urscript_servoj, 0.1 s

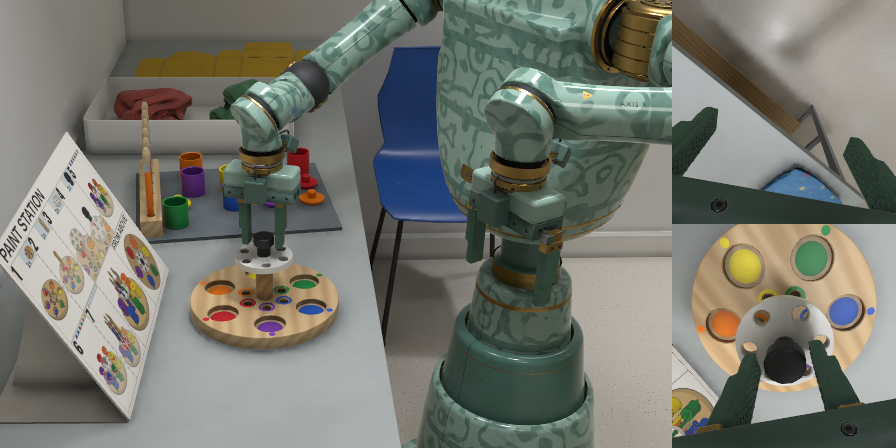R joints 54 16 -54 84 95 -129 53, 494 -96 135, 1 1 -100, -69 72 0, 43. L joints 98 73 -93 113 125 -108 74, 410 370 272, 1 0 -100, 0 100 0, 110. Torso joints 397. Base. Camera 1136 1109 843, -49 -75 -45, -84 54 1
servoj([0.9464, 0.2758, -0.9430, 1.4740, 1.6503, -2.2591, 0.9315]) # right
rq_move(155) # right
servoj([1.7044, 1.2745, -1.6252, 1.9667, 2.1860, -1.8881, 1.2959]) # left
rq_move(0) # left
set_torso([0.397])
set_base([0.000, 0.000, 0.0000])

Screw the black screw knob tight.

servoj([0.9377, 0.2692, -0.9293, 1.4718, 1.6490, -2.2768, 0.4723]) # right
